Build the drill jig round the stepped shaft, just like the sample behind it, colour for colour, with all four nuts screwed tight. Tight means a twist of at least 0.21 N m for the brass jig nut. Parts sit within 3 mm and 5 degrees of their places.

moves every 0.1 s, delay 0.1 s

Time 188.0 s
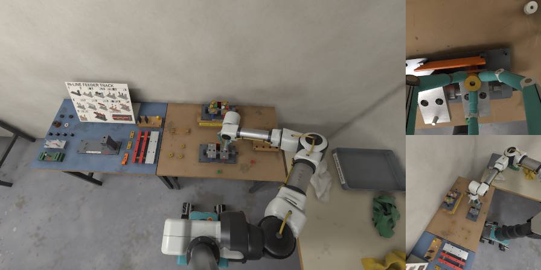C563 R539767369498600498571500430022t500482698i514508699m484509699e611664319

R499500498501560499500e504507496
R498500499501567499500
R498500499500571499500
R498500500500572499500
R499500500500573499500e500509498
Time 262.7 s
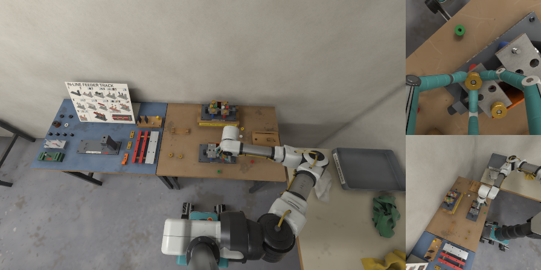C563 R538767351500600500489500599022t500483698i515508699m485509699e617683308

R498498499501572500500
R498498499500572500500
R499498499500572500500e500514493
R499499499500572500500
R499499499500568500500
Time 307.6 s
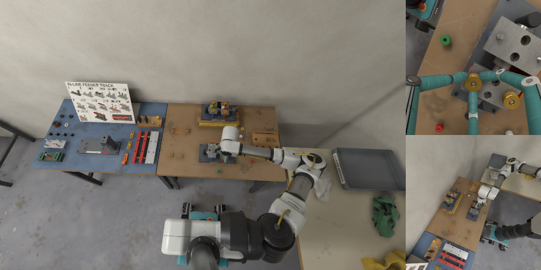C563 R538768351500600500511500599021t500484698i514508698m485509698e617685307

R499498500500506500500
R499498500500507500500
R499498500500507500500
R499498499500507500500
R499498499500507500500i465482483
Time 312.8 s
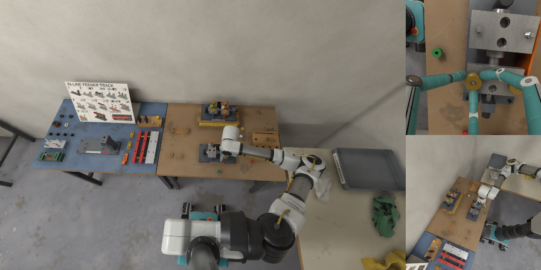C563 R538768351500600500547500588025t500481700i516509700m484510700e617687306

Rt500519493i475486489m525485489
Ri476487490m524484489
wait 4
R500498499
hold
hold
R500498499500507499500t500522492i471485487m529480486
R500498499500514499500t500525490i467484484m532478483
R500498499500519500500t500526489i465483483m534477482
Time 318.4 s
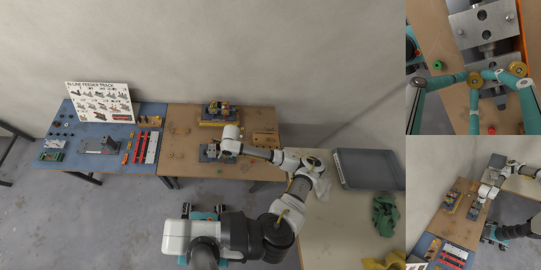C563 R538766350500600499575501566023t500486702i517511705m485511703e617689305

Rt500518493i489493498m510491496
hold
Rt500506498i492495498m508493497
Rt500502500i497498499m503498499
Rt500499500i500500499m499500500
Ri501501500m499501500
Rt500500499i502502500m498502500
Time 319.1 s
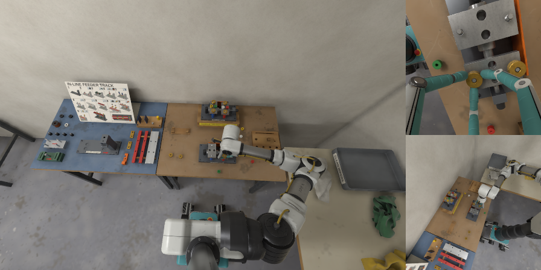C563 R538765350500600500575501566025t500482703i517511706m484511704e617689305

Rt500499500i503502500m498502500
Rt500497499i504502498m497502499
Rt500494498i504502496m496501498
Rt500490498i505502496m494502497
Rt500493499i504501497
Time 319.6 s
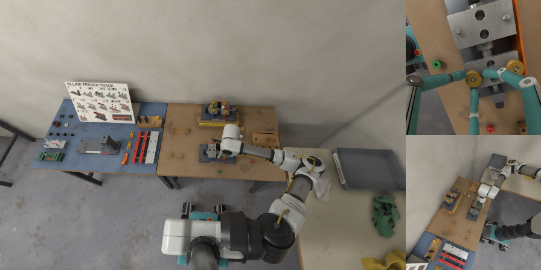C563 R538765351500600500575500566035t500477701i522513703m480513702e617689305

Rt500498499i501500498m498501498
R498499499m500499499
Ri499499499
Rt500501500
Rm501500500
hold
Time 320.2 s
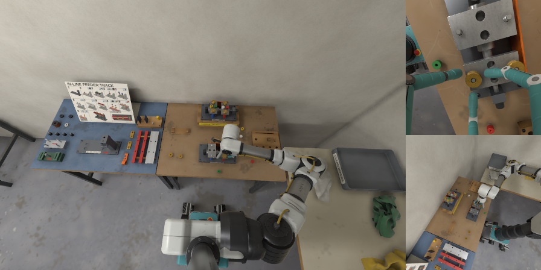C563 R538765351500600500575500566040t500474699i523513700m477513700e617689305

hold
R498492499t500503499i496498499m504498499
R494485499500496500500t500501500i499500500m501499500
R483481501501486500500e493489512
R469482502500473499500
R451488504500457499500
R436494506500444500500
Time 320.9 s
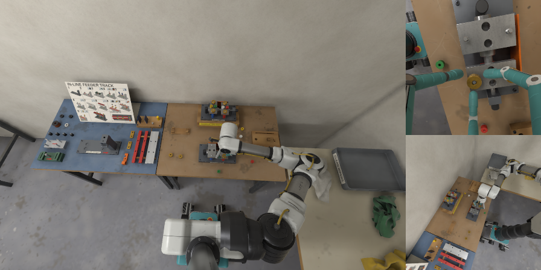C563 R531760351500600500560500580037t500475699i522513699m479512699e610686312

R427498507500435500500
R423499507500432500500e440491539
R422499507500431500500e436488536
R422500507500431500500e435487531
R423506507500430501500e432490525
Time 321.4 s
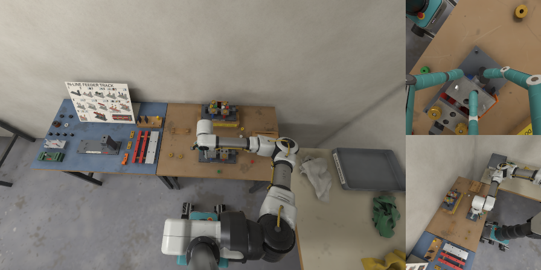C563 R501759355501600500469501595037t500475699i522513699m479512699e584683329

R423515506500430501500e430494519
R423528507500430501500e426500512
R424539506500431501500e423506505
R426544507501433501500e422509498
R432544506501439501500e427511491
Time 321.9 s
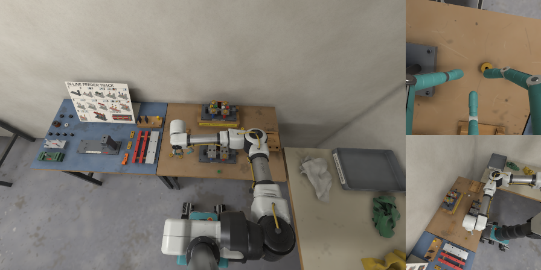C563 R468769358501600499402501522037t500475699i522513699m479512700e551682334

R447535505501452501500e441509489
R464525502501466501500
R481512501501481501500
hold
hold
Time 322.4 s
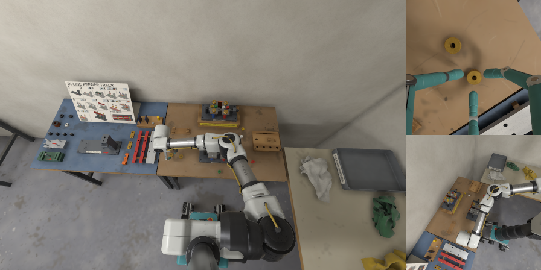C563 R451782360501600499407500464037t500475699i522513699m479512700e534685330

R500500499
hold
hold
R500504499
R501510499
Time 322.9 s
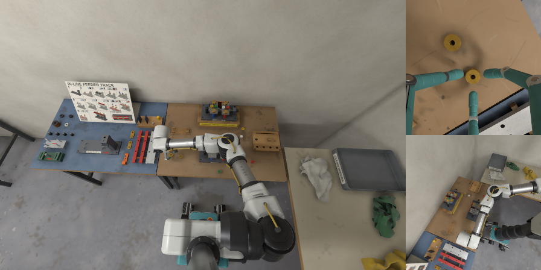C563 R451782360500600500407500464037t500475699i522513699m479512700e534685330

R501514499
R500514499
R500509499501500500500
R500505499
hold
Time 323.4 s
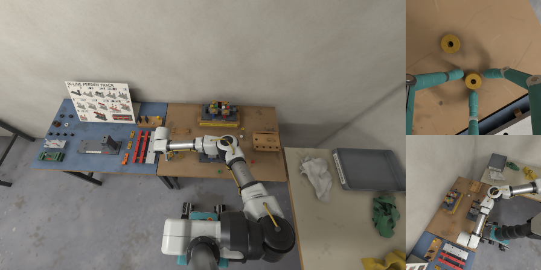C563 R451787360500600500407500464037t500475699i522513699m479512700e533688329

hold
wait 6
Rt500505500i496497500m504498500
hold
Rt500505500i496497500m504498500
R500499499t500504500i496498500m504498500
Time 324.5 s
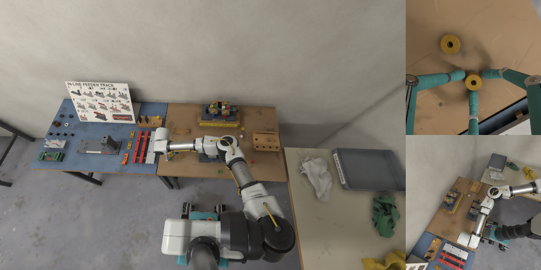C563 R451788360500600500407500464029t500480699i518510699m482510699e533688329

Rt500504499i494497498m506496498
Rt500510497i486492495m514492495
Rt500516494i479488491m521488491
Rt500516494
Rm520488492
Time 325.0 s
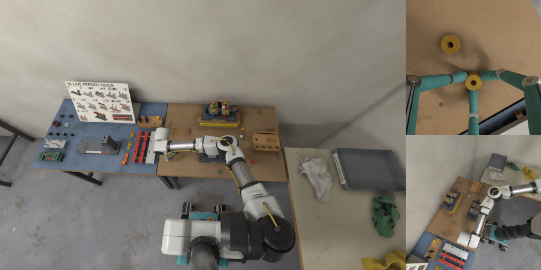C563 R451788360500600500407500464022t500483698i515509699m485509699e533688329

Ri479488491m521487491
R501495499500499500500
R503489500500497500500
R511476501500490500500
R523462502500479500500
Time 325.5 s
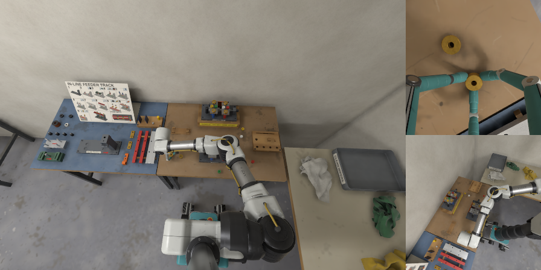C563 R452786360500600500408500462022t500484698i515509699m485509699e536687330

R539449505500464500500e547464519
R554441507500451500500e560456519
R564443508499442499500e565452515
R569453508499437499500
R570467508499435499500
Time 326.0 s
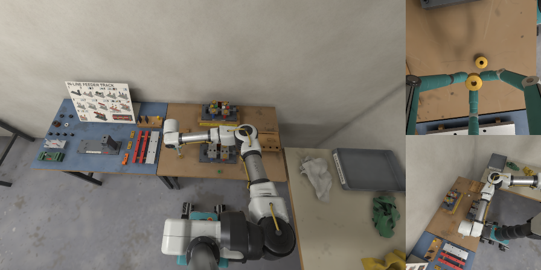C563 R471765363500600501447501415022t500484698i515509699m485509699e560669337

R570482508499434499500
R569492508499434499500
R569497509499434499500e555483488
R566498509500437500500e553485485
R562499508500441500500e548486484
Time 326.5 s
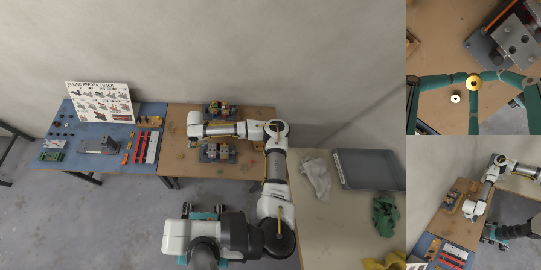C563 R501758367500600500541500409022t500484698i515509699m485509699e586661333

R552502506500450499500e539491485
R538505504500463499500
R522506502500477499500
R509504501
hold
